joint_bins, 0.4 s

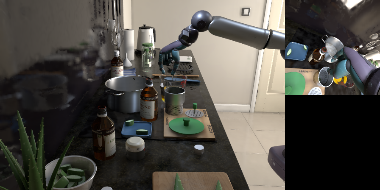R joints 26 17 4 58 -14 68 18, 566 -237 205, 2 -3 -100, 77 -64 3, 14, tips 15 26 124, 15 66 126, 6 44 75, -9 40 66, -22 39 60. Torso joints 479. Base. Camera 900 782 520, -20 -91 -37, -98 22 0

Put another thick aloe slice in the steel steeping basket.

82 178 108 59 82 163 194 36 128 128 128 128 128 128 128 128 128 128 128 128 128 128 128 128 128 128 128
